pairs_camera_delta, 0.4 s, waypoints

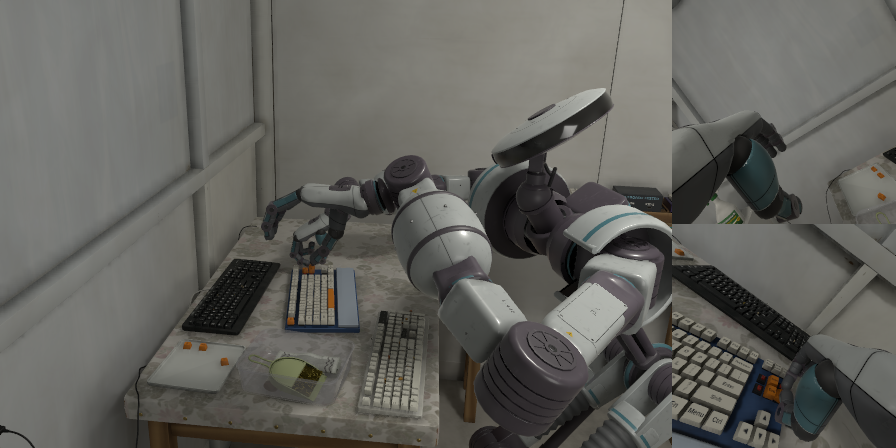R -79 126 2096, 0 94 34, -100 -4 9, 0, tips 24 47 132, 28 67 135, 9 54 82. L -78 34 1326, -53 78 34, 84 53 10, 77, tips 21 -9 153, 30 -107 154, 6 -107 154. Base. Camera 873, 1 -94 -34

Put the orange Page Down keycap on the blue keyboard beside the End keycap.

R: position x=+1 y=+0 z=+0 rotation rx=+0.0 ry=+0.0 rz=+0.1 grip=+10 thumb thumb_x=+0 thumb_y=-11 thumb_z=+2 index index_x=-1 index_y=+12 index_z=+0 middle middle_x=+0 middle_y=+0 middle_z=+11 | L: position x=+0 y=+0 z=+0 grip=+1 thumb thumb_x=+0 thumb_y=+0 thumb_z=+0 index index_x=+0 index_y=+0 index_z=+0 middle middle_x=+0 middle_y=+0 middle_z=+0 | base forward=+0 left=+0 turn_left=+0.0
